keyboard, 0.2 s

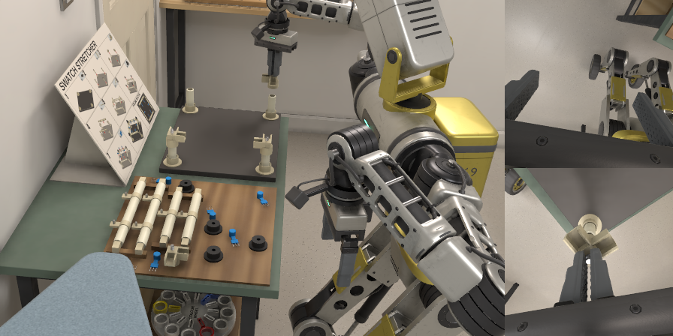R 101 756 1731, 1 100 -1, -89 1 45, 6. L 175 696 850, 0 100 0, -11 0 99, 110. Base. Camera 920, 3 53 85, 100 -5 0

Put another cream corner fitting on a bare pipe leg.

R> f13 w1 x6
